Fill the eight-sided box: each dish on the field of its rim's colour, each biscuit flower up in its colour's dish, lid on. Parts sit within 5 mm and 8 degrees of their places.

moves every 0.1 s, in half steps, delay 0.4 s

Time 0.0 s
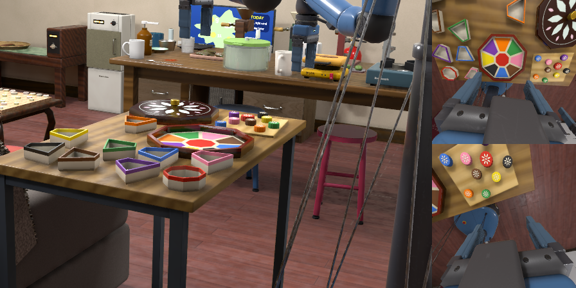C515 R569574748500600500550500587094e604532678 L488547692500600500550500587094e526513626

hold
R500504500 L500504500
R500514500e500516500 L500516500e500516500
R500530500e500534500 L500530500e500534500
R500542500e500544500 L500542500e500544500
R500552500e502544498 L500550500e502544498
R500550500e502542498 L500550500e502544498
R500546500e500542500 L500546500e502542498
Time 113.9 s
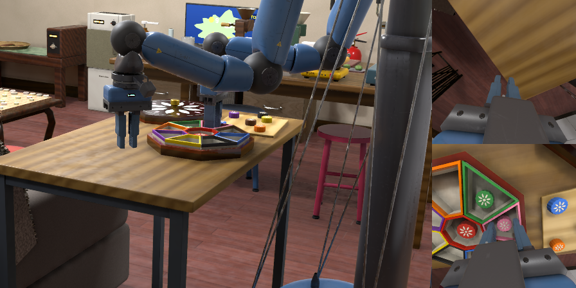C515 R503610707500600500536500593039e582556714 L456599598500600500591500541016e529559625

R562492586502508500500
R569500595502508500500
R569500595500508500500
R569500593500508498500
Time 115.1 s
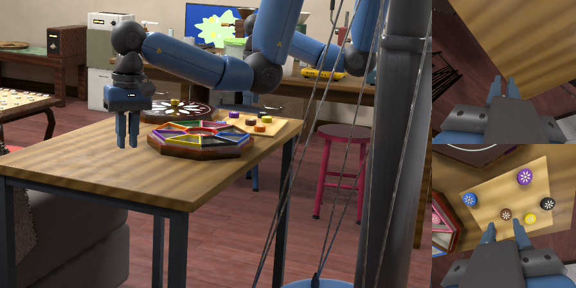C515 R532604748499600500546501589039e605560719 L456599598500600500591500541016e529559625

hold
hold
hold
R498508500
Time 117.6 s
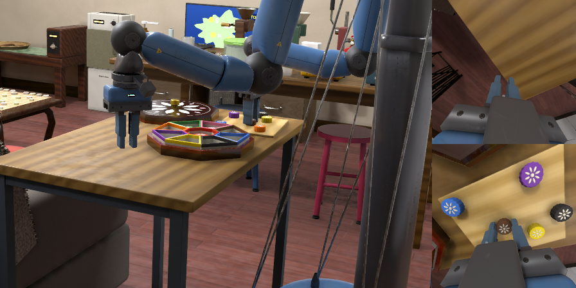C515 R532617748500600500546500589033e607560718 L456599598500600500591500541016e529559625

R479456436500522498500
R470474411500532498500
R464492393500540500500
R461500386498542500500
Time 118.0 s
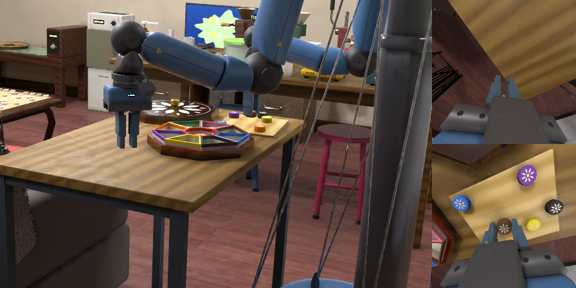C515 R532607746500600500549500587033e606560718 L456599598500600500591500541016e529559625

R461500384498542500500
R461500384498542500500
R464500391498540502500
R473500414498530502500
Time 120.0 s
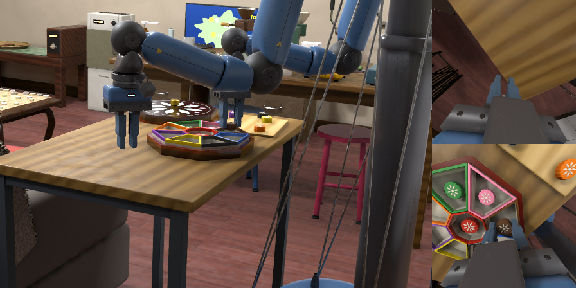C515 R515610696500600500591500541033e593559713 L456599598500600500591500541016e529559625

hold
hold
R500498500500500500506
hold
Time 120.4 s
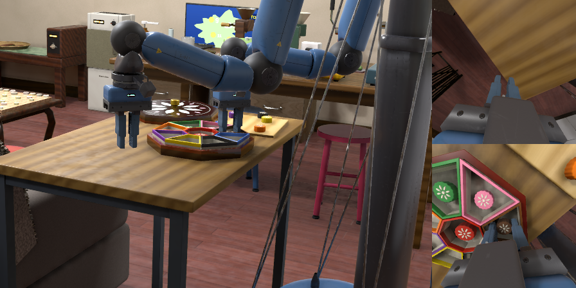C515 R515615696500600500591500541033e593559713 L456599598500600500591500541016e529559625

R500496500
hold
R500490500
R502480500
R502460502
R505444506502502500500
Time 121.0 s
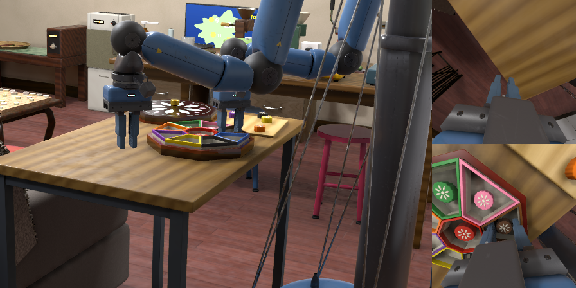C515 R515615696500600500591500541039e593559713 L456599598500600500591500541016e529559625

R517446524502504500500
R531458545500508500500
R550478573500512500500
R565492594500514500500
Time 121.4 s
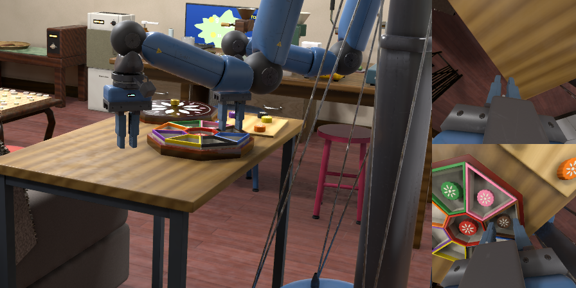C515 R515607696500600500591500540039e593559713 L456599598500600500591500541016e529559625

R571500599500516498500
R569502595500516498500
R555504577502512500500
R538510552502508500500
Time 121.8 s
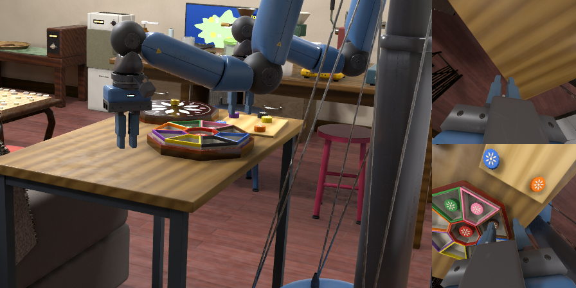C515 R525601711499600500594501533039e603560716 L456599598500600500591500541016e529559625

R519528528
R507542511
R500538502
R500524500
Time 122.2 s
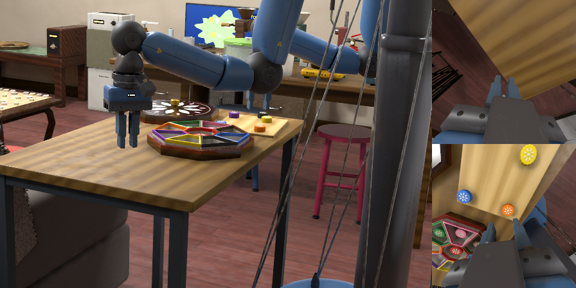C515 R538603728500600499597500524039e615560716 L456599598500600500591500541016e529559625

R500512500
hold
hold
hold
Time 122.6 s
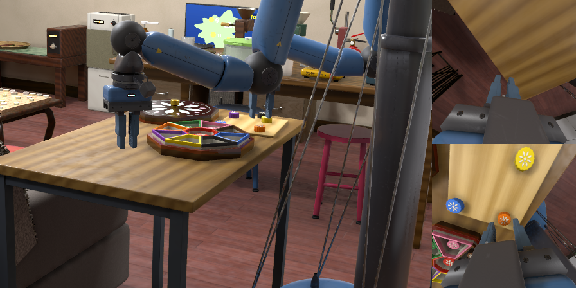C515 R538610729500600500597500524039e616560716 L456599598500600500591500541016e529559625

R500508500
R500518500
R500526500
R500528500
R500522500
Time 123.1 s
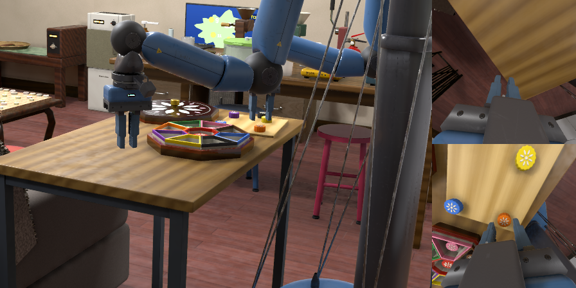C515 R538610729500600500597500524039e616560716 L456599598500600500591500541016e529559625

R502514500
R500508500
hold
hold
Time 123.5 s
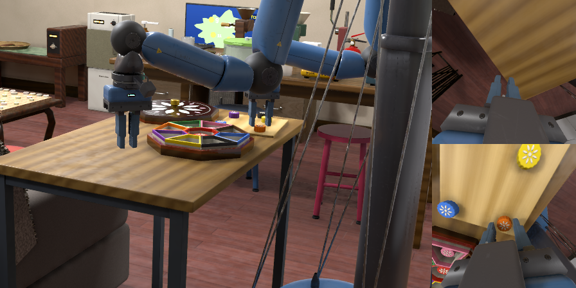C515 R538616729500600500597500524039e617560716 L456599598500600500591500541016e529559625

hold
R500498500500500500493
hold
hold
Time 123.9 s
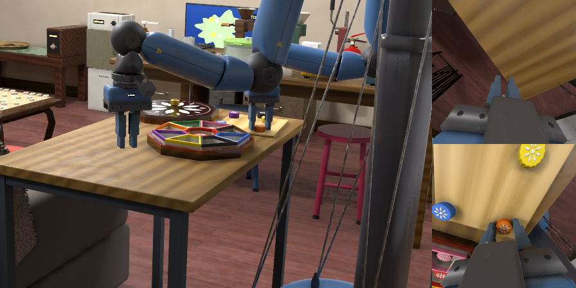C515 R538617729500600500597500524039e617560716 L456599598500600500591500541016e529559625

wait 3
R500496500
R502486500
R500470498
R494450497500502500500
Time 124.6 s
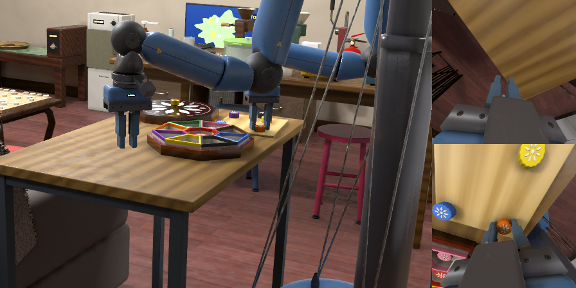C515 R538617729500600500597500524033e617560716 L456599598500600500591500541016e529559625

R477442488500506500500
R453450473500514500500
R425466460500522500500
R402484448500526500500
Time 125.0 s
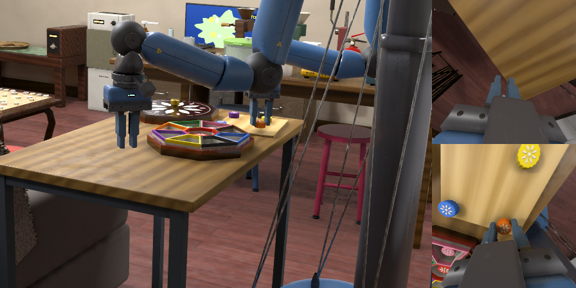C515 R537609728500600500597500523033e616560716 L456599598500600500591500541016e529559625

R389496442500530500500
R385500438500532500500
R387500438498532500500
R387498438498532502500
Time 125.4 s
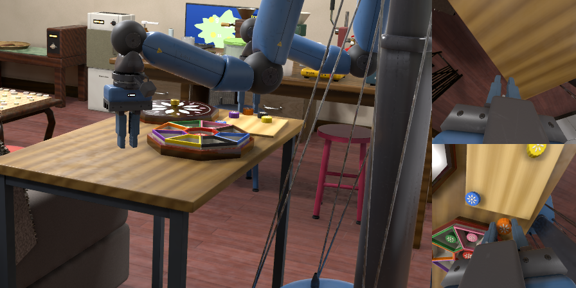C515 R522603720500600500600500509033e601560717 L456599598500600500591500541016e529559625

R387498440500530502500
R391498442500530502500
R406498450498526502500
R430500463498520502500
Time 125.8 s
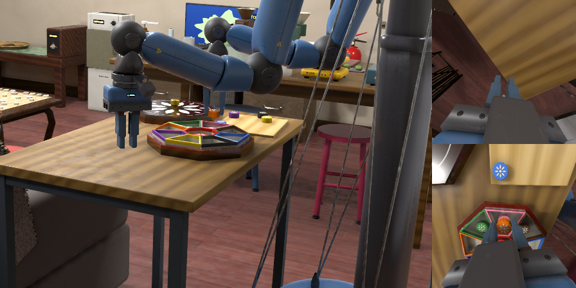C515 R497603707501600500599500484033e576553713 L456599598500600500591500541016e529559625

R457504479500512502500
R483512492
R496516500
R500514502498500500500
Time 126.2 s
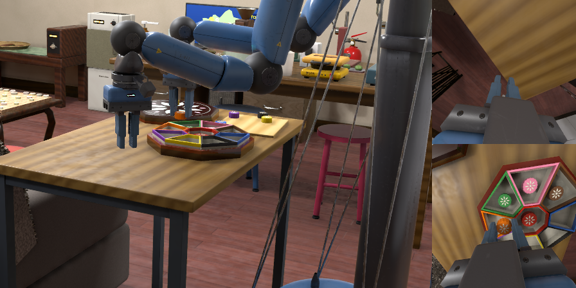C515 R477603696501600500594500465033e556541708 L456599597500600500591500541016e529559625

R500508500
R500504500
hold
hold
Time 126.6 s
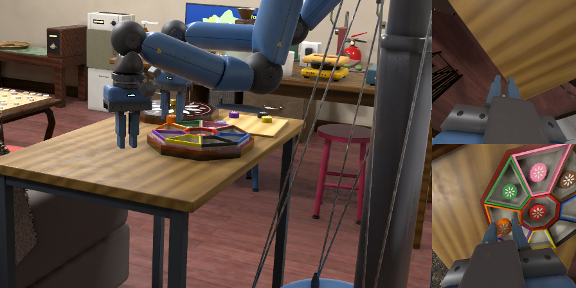C515 R475606694500600500593500464033e553539707 L456599598500600500591500541016e529559625

R502506500
R502516502
R500526502500498500500
R500532500
R500532500
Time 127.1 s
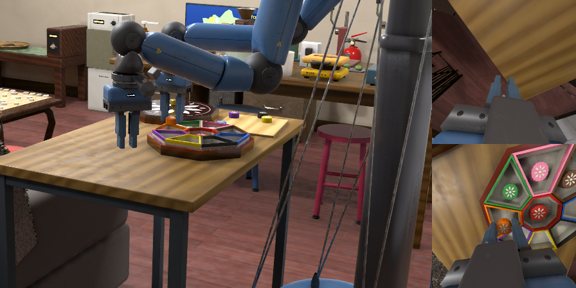C515 R475606694500600500593500464033e553539707 L456599598500600500591500541016e529559625

R500524500
R500514500
R500508500
hold
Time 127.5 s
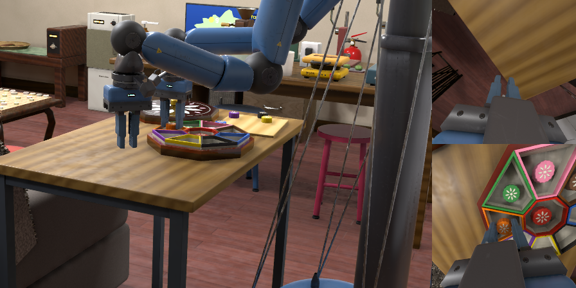C515 R475613695500600500593500464033e552538707 L456599598500600500591500541016e529559625

hold
hold
R500498500500500500506
hold
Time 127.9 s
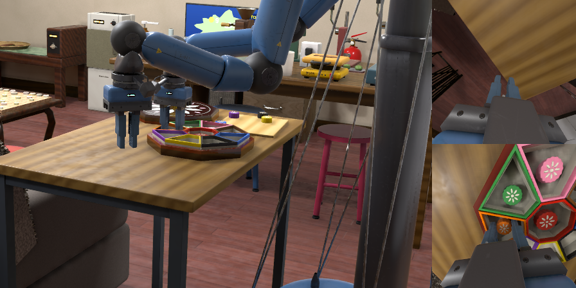C515 R475616695500600500593500464033e551537707 L456599598500600500591500541016e529559625

R500496500
R500496500
R502490500
R502480500
R502460502
R503444506
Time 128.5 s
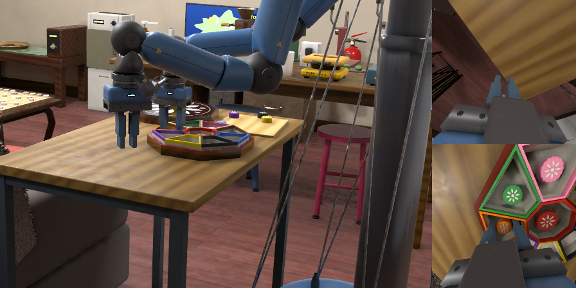C515 R475615695500600500593500464039e551538707 L456599598500600500591500541016e529559625

R515446523
R527458543500498500500
R542476570500494500500
R554492591500494500500
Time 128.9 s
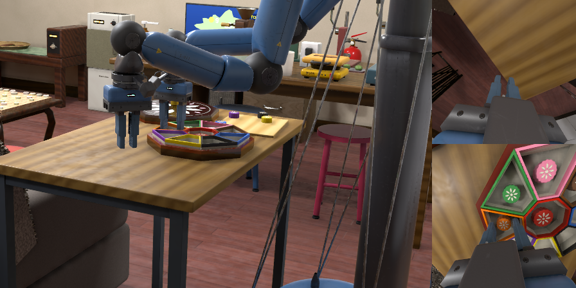C515 R475609695500600500593500464039e554540708 L456599598500600500591500541016e529559625

R559500600502494498500
R559500600502494498500
R559500600500492500500
R561502600500492500500
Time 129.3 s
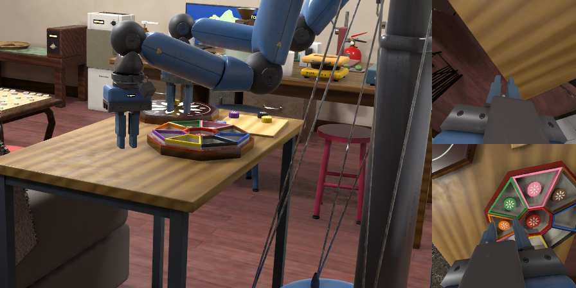C515 R483601709499600500595501467039e564547714 L456599597500600500591500541016e529559625

R561502602502494498500
R561500602502494498500
R561500600500494500500
R559500600500494500500
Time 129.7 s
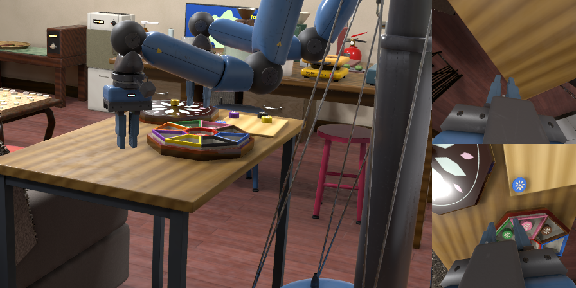C515 R495601729499600499596501472039e575553721 L456599598500600500591500541016e529559625

R557500598502494500500
R554500591502494500500
R544504572502494498500
R530508549
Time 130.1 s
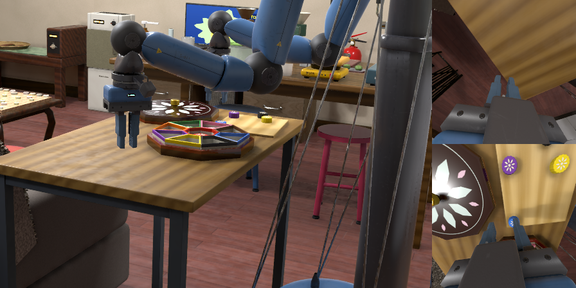C515 R508601751500600499597500476039e584556727 L456599598500600500591500541016e529559625

R515526527
R505540510500500500500
R500536500
R500524500
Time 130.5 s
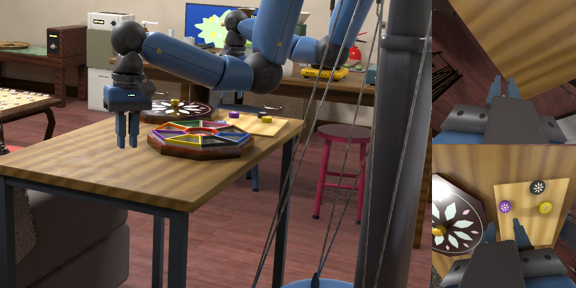C515 R519602769500600500598500481039e588556730 L456599598500600500591500541016e529559625

R500512500
hold
hold
R500508498
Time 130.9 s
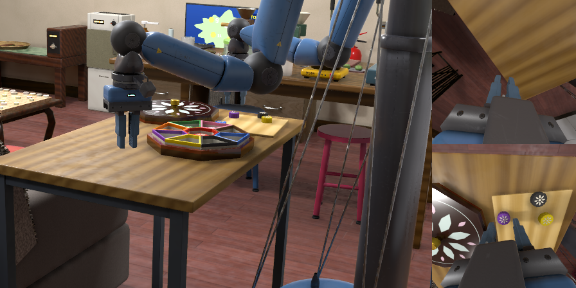C515 R520609771500600500598500481039e588557730 L456599598500600500591500541016e529559625

R500518500
R500526500
R500528500
R500524500
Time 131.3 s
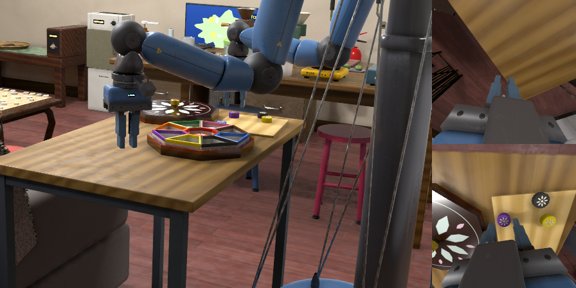C515 R520610771500600500598500481039e589557730 L456599598500600500591500541016e529559625

R500516500
hold
hold
hold
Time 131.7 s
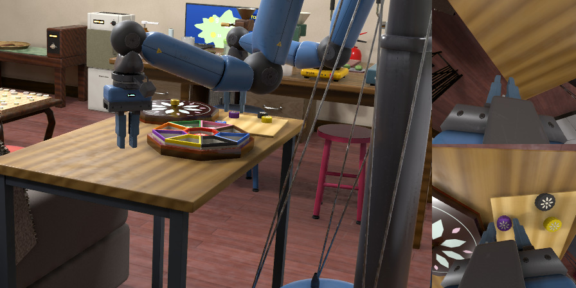C515 R520616771500600500598500481039e589557730 L456599598500600500591500541016e529559625

R500500500500498500493
hold
hold
hold
hold
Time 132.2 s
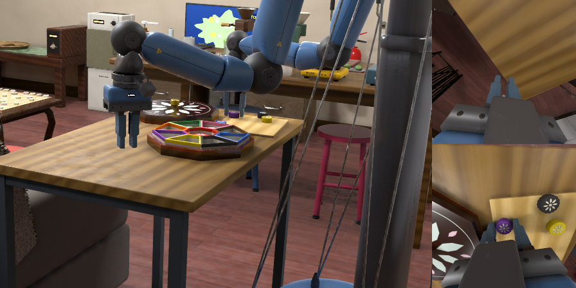C515 R520617771500600500598500482039e589557730 L456599598500600500591500541016e529559625

hold
R500494500
R500486500
R500470498
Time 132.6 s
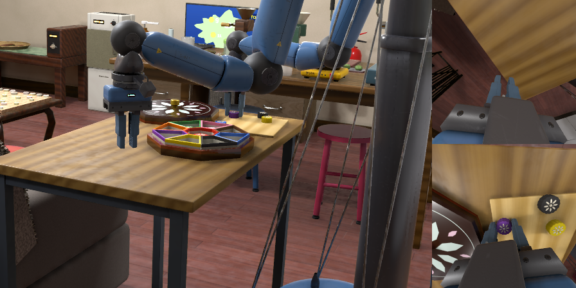C515 R520617771500600500598500482033e589557730 L456599598500600500591500541016e529559625

R499448494
R492442479500496500500
R479450456500492500500
R466466431500488500500
R456484410500484500500
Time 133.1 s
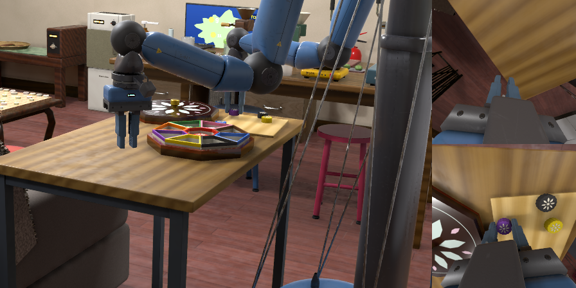C515 R520610770500600500598500482033e589557730 L456599598500600500591500541016e529559625

R451496399500482500500
R450500395500480500500
R450500395500480500500
R448500397498480500500
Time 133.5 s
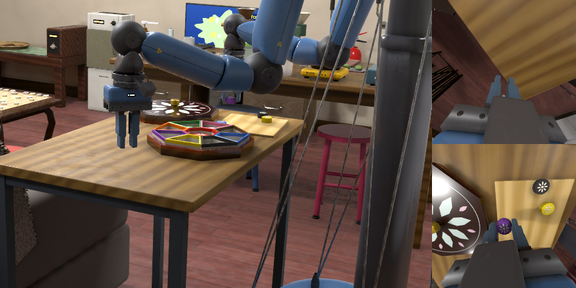C515 R514603759500600500599500489033e586557727 L456599598500600500591500541016e529559625

R448500397498480500500
R448498395498480500500
R450500395498480500500
R450500395500482500500
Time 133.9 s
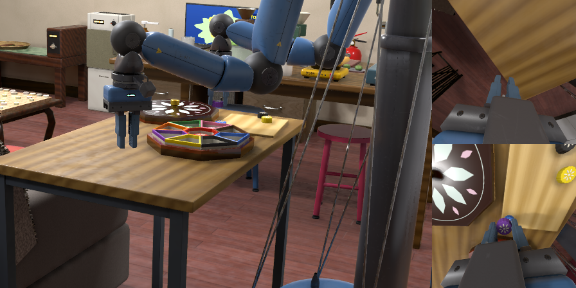C515 R503603736500600501600500504033e580555721 L456599598500600500591500541016e529559625

R448498395500482502500
R448498395498480502500
R450500397498480500500
R451498401498482500500
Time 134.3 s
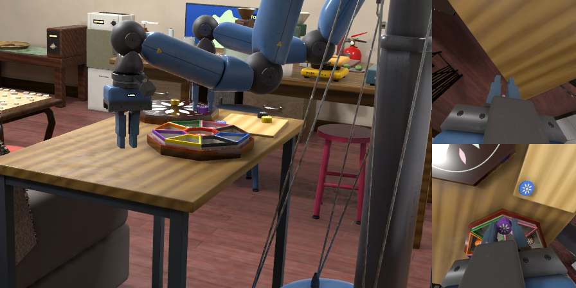C515 R491603710501600501598499520033e570551714 L456599598500600500591500541016e529559625

R459498416498484500500
R469498437500488502500
R482502464500492502500
R492510485
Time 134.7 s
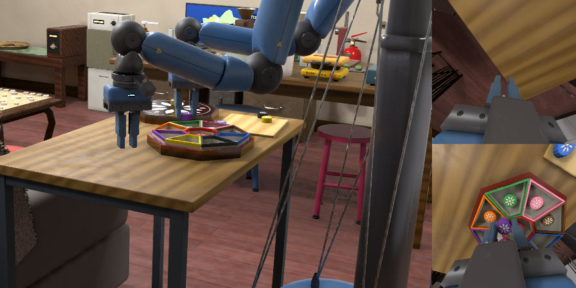C515 R481603690500600501594499533033e558542705 L456599598500600500591500541016e529559625

R500516496
R500512500
R500508502
hold
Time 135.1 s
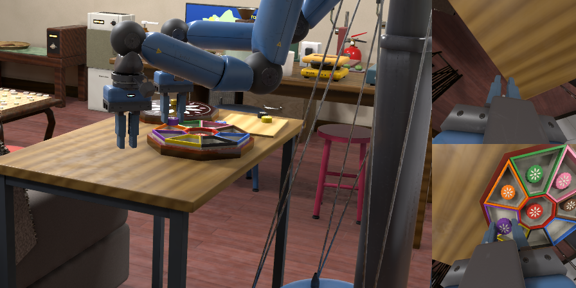C515 R475604678500600501591500541033e552536699 L456599597500600500591500541016e529559625

R500500500
hold
hold
R500508500
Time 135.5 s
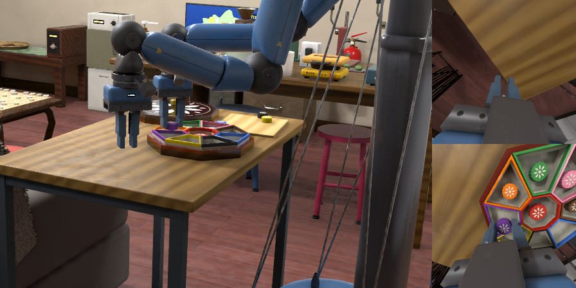C515 R475606678500600500591500541033e552536699 L456599598500600500591500541016e529559625

R500516500
R500526500
R500532500
R500532500
R500524500
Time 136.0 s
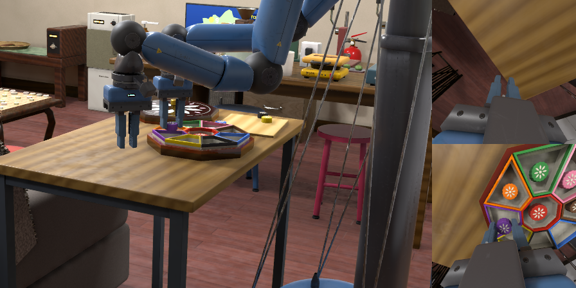C515 R475607678500600500591500541033e551536699 L456599598500600500591500541016e529559625

R500514500
R500508500
hold
hold
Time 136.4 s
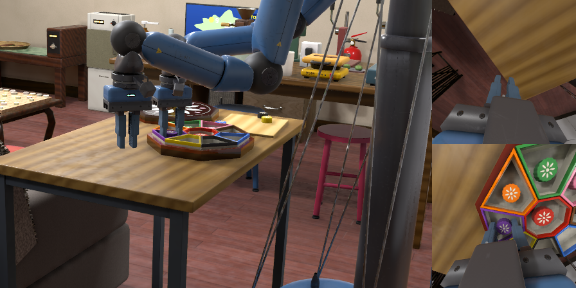C515 R475614678500600500591500541033e549534699 L456599598500600500591500541016e529559625

hold
R502500500500500500506
R502498500
R500496500
